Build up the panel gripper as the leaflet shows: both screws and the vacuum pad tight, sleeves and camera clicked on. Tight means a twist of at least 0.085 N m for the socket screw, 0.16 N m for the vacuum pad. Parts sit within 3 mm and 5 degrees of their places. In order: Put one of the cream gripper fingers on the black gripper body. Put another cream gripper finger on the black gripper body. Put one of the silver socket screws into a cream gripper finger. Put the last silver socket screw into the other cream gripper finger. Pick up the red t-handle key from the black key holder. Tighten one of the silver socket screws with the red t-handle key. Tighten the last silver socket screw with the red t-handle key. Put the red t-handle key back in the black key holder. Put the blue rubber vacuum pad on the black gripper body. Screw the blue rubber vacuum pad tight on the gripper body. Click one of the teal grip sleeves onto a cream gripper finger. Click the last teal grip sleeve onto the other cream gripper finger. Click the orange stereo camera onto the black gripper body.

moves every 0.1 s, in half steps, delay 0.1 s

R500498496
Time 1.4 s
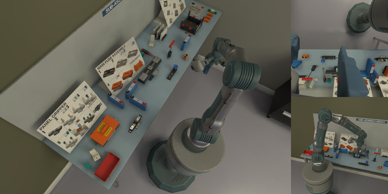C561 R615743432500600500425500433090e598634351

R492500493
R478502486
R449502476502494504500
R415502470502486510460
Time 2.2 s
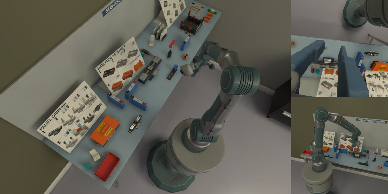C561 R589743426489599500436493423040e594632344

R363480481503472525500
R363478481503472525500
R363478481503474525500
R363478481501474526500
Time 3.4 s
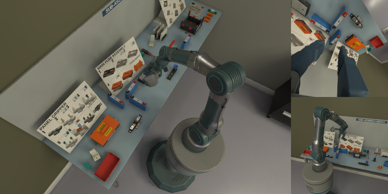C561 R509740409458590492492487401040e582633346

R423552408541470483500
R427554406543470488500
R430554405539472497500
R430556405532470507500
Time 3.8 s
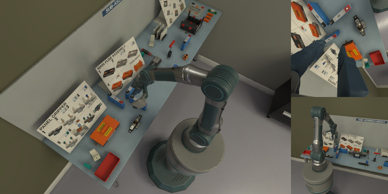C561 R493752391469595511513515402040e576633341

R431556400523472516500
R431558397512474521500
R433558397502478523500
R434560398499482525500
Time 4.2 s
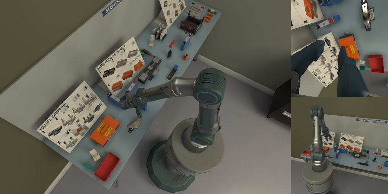C561 R479764371457589517528531409040e567635338

R436560398494484525500
R437560390491484524500
R439558390487480524500
R442560397482478524500
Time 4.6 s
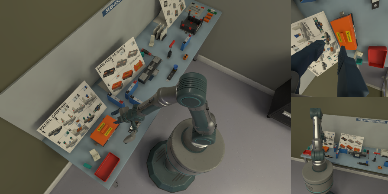C561 R465776352442581509533533412040e551640336

R444562400474476524500
R445564402466476523500
R444564405460476519500
R446564408454476515500
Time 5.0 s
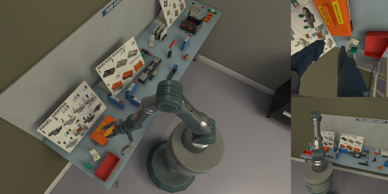C561 R453789332431571486542523412040e532652336

R453560420455478512500
R463554436460482510500
R472540456472488507500
R482528475
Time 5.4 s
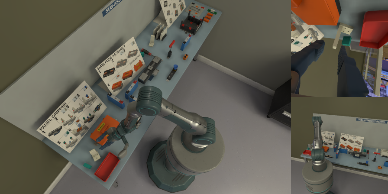C561 R443801317430558458552502415040e514670339

R490514489
hold
hold
hold
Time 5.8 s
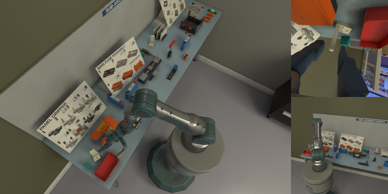C561 R440804315430556455554500416040e510676339

hold
hold
R504496500
R504494500
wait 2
R500500500
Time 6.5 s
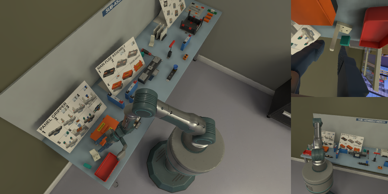C561 R441804315430556456554500416040e510676339

R488506503500498500500
R476516505500496500500
R465524497
R463528482500498500500
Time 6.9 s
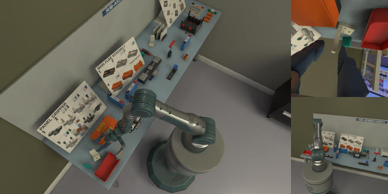C561 R437806315431556454555500417040e508678340

R462528471
R466526474
R478518486
R488506499
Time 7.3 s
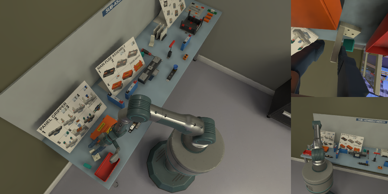C561 R429813311431556454556500417040e504685337

R497498504
hold
hold
R502498499501500502460
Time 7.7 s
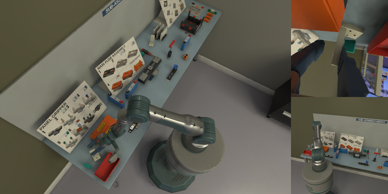C561 R428813311431556454556500417040e503687337

hold
hold
hold
hold
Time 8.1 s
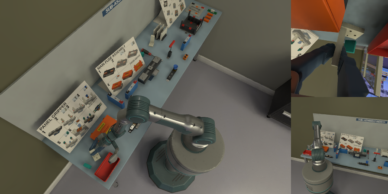C561 R428813311431556454556501417013e503687337

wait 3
R503484501
R504468503
R509442509500504500500
R516422519500506500500
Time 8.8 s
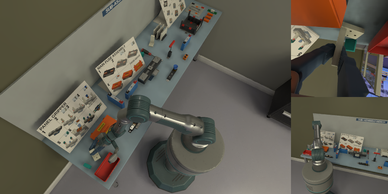C561 R427811311431556454556500417013e504685337

R529406542500512500500
R542408564500518500500
R555420583498520501500
R561434591500520500500
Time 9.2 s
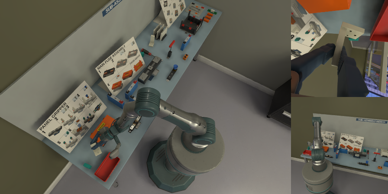C561 R433794319427556460548500412013e514669339

R564446598500522500500
R566452602500522500500
R568460605500522500500
R570466606500522500500
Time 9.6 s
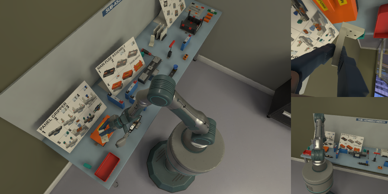C561 R446782338422556471535500406013e528657347

R570472606500522500500
R570474606500522500500
R569478609502522499500
R572482610502522499500
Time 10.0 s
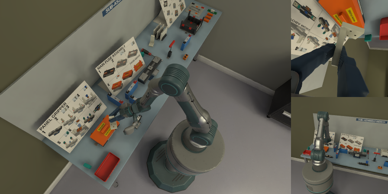C561 R460776359419556483520500402013e540651356

R572484610500522500500
R572486610500522500500
R570488611500522500500
R572492610502522499500
